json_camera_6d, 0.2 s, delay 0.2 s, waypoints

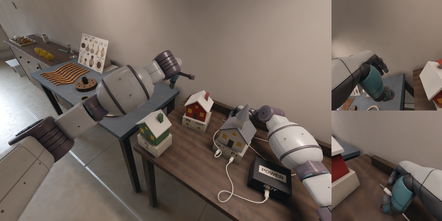R 392 68 969, -49 59 64, 20 -64 75, 23, tips 24 29 133, 25 89 135, 9 54 93. L 41 -162 814, -2 43 90, -20 88 -43, 61, tips 21 -17 153, 30 -98 155, 6 -98 154. Base. Camera 701, 0 -76 -64
{"right": {"position": [0.392, 0.068, 0.969], "rotation": [-0.849, -0.492, -0.194, 0.199, -0.636, 0.745], "gripper": 0.023, "thumb": [0.024, 0.029, 0.133], "index": [0.025, 0.089, 0.135], "middle": [0.009, 0.054, 0.093]}, "left": {"position": [0.041, -0.162, 0.814], "rotation": [0.980, 0.188, -0.064, -0.197, 0.881, -0.429], "gripper": 0.061, "thumb": [0.021, -0.017, 0.153], "index": [0.030, -0.098, 0.155], "middle": [0.006, -0.098, 0.154]}, "base": [0.000, 0.000, 0.000]}

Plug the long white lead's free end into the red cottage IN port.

{"right": {"position": [0.390, 0.077, 0.974], "rotation": [-0.849, -0.490, -0.196, 0.192, -0.632, 0.750], "gripper": 0.023, "thumb": [0.024, 0.028, 0.133], "index": [0.025, 0.089, 0.135], "middle": [0.009, 0.054, 0.093]}, "left": {"position": [0.040, -0.162, 0.815], "rotation": [0.980, 0.188, -0.064, -0.197, 0.881, -0.429], "gripper": 0.061, "thumb": [0.021, -0.017, 0.153], "index": [0.030, -0.099, 0.155], "middle": [0.006, -0.098, 0.154]}, "base": [0.000, 0.000, 0.001]}
